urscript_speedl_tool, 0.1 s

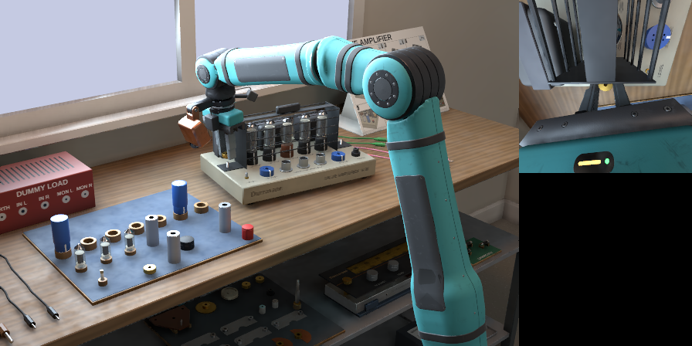R -76 664 1671, 9 99 8, 65 0 -76, 25. Camera 762, 0 40 92, 100 -1 0

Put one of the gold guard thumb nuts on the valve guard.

speedl(in_tool([-0.007, 0.000, 0.059, 0.00, 0.00, 0.00]), a=5)
rq_move(255)
